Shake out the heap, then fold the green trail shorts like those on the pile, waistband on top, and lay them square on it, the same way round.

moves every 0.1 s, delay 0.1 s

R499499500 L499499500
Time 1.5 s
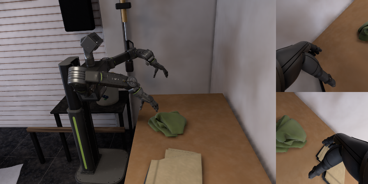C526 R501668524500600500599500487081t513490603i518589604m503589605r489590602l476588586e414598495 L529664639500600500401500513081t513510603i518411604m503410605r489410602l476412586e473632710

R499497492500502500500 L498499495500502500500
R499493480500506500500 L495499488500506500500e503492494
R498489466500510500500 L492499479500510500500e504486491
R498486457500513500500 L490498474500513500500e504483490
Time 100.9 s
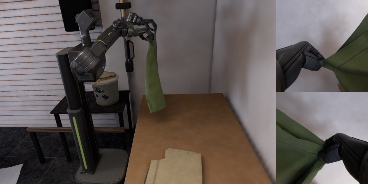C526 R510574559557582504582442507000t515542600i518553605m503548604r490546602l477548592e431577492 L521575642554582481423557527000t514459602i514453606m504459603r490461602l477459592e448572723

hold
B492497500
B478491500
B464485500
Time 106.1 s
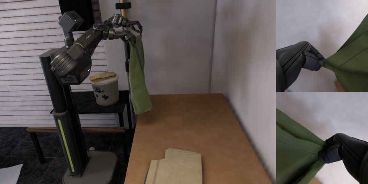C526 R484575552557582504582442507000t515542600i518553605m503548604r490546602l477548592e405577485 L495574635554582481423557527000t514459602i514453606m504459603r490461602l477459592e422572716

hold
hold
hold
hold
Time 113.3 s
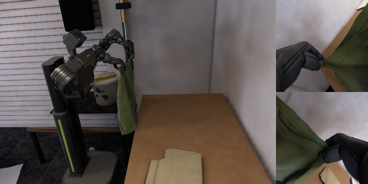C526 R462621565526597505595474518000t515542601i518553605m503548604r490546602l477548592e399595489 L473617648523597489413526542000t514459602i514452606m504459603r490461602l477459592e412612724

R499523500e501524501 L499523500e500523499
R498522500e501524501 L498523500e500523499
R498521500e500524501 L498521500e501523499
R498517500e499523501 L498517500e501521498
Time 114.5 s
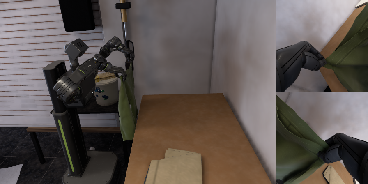C526 R462634565526597505595474518000t515542601i518553605m503548604r490546602l477548592e399610489 L473630648523597489413526542000t514459602i514452606m504459603r490461602l477459592e412626724

hold
hold
hold
hold
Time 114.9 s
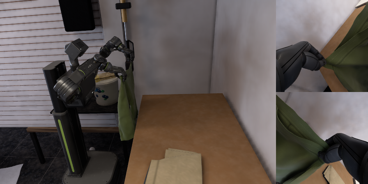C526 R462634565526597505595474518000t515542601i518553605m503548604r490546602l477548592e399610489 L473631648523597489413526542000t514459602i514452606m504459603r490461602l477459592e412626724

hold
hold
hold
hold
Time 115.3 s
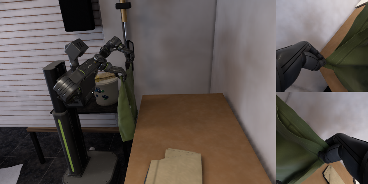C526 R462634565526597505595474518000t515542601i518553605m503548604r490546602l477548592e399610489 L473631648523597489413526542000t514459602i514452606m504459603r490461602l477459592e412626724

hold
hold
hold
hold
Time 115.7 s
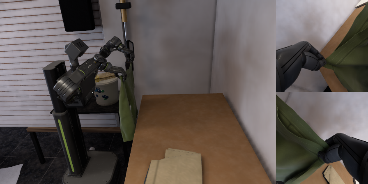C526 R462634565526597505595474518000t515542601i518553605m503548604r490546602l477548592e399610489 L473631648523597489413526542000t514459602i514452606m504459603r490461602l477459592e412626724

hold
hold
hold
hold
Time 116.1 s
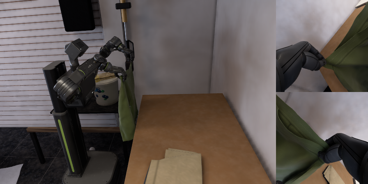C526 R462634565526597505595474518000t515542601i518553605m503548604r490546602l477548592e399610489 L473631648523597489413526542000t514459602i514452606m504459603r490461602l477459592e412626724

hold
hold
hold
hold
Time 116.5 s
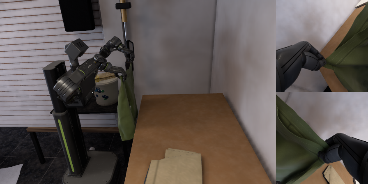C526 R462634565526597505595474518000t515542601i518553605m503548604r490546602l477548592e399610489 L473631648523597489413526542000t514459602i514452606m504459603r490461602l477459592e412626724

hold
hold
hold
hold
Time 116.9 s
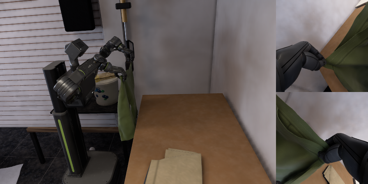C526 R462634565526597505595474518000t515542601i518553605m503548604r490546602l477548592e399610489 L473631648523597489413526542000t514459602i514452606m504459603r490461602l477459592e412626724

hold
hold
hold
hold
hold
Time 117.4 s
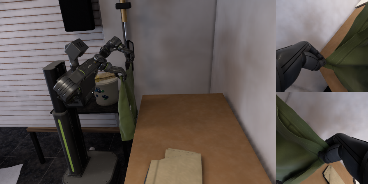C526 R462634565526597505595474518000t515542601i518553605m503548604r490546602l477548592e399610489 L473631648523597489413526542000t514459602i514452606m504459603r490461602l477459592e412626724

hold
hold
hold
hold
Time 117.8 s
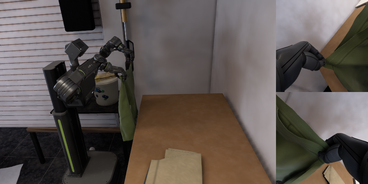C526 R462634565526597505595474518000t515542601i518553605m503548604r490546602l477548592e399610489 L473631648523597489413526542000t514459602i514452606m504459603r490461602l477459592e412626724

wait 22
R499510500 L499509500501499500500
R499520500500501501500 L499519500
R499529500 L500528500501499501500
R500532500500501502500 L501532500
R501533499500501502500 L501533500501500502500
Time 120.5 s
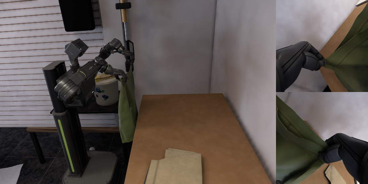C526 R462640565525597504595475517000t515542601i518553605m503548604r490546602l477548592e400611489 L473636648523597490412525541000t514459602i514452606m504459603r490461602l477459592e412628725

R501534499500501502500e508508499 L501534499501499502500
R501536499499501502500 L502535499501499502500
R502537499499501502500 L503536499501499502500
R503537499500501503500 L504537499501499502500
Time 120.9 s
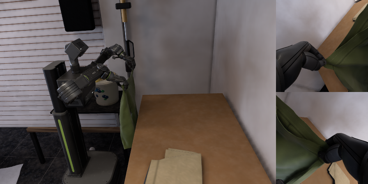C526 R463652565523597504596477516000t515542601i518553605m503548604r490546602l477548592e403614488 L474648647521597491412523541000t514459602i514452606m504459603r490461602l477459592e412633726

R504537499500501503500 L505538499501499502500
R504537499 L506538499502499502500
R505538499500501502500e514512501 L507538499502499502500
R506537499500501502500 L508538499501499502500
